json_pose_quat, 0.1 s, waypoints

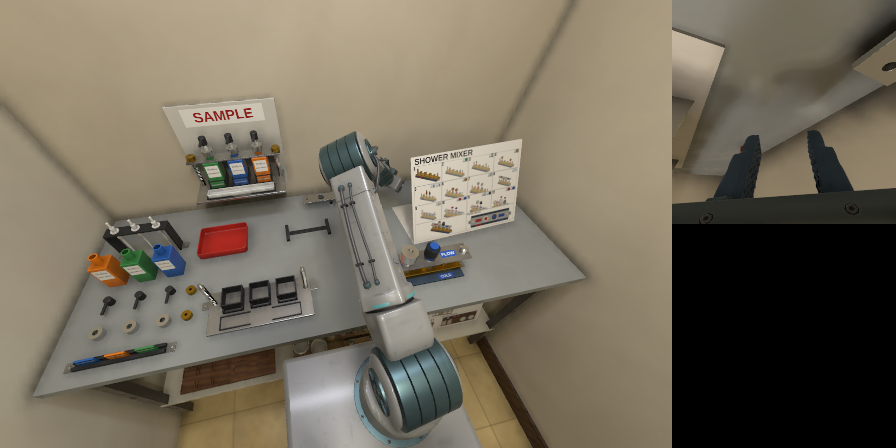R 731 -255 64, 40 -56 -73, 80 60 -1, 39. Base. Head -12 49. Camera 0 134 737, 65 -13 -75, -20 -98 0
{"arm": {"position": [0.731, -0.255, 0.064], "rotation": [0.328, 0.415, 0.831, -0.170], "gripper": 0.039}, "base": [0.000, 0.000, 0.000], "head": [-0.205, 0.850]}

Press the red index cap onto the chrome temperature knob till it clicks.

{"arm": {"position": [0.756, -0.316, 0.052], "rotation": [0.404, 0.462, 0.748, -0.252]}, "head": [-0.217, 0.850]}
